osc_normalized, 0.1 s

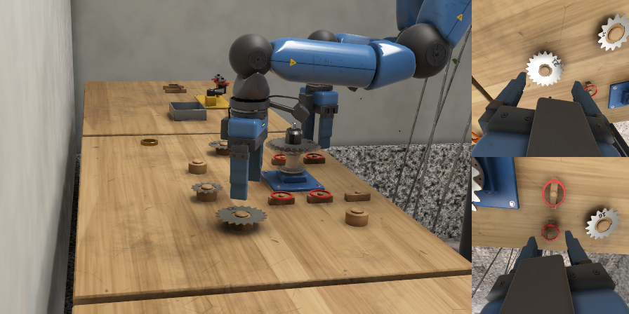R 314 -121 58, 0 0 -100, 25 -97 0, 58. L 572 237 79, 0 -1 -100, -47 -88 1, 94. Base. Camera 836 1271 430, -22 -94 -27, -97 22 3

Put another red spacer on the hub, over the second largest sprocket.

[0.000, 0.000, 0.000, 0.000, 0.000, 0.000, -0.24, 0.012, 0.016, -0.035, 0.003, 0.004, 0.036, -1.00, 0.000, 0.000, 0.000]
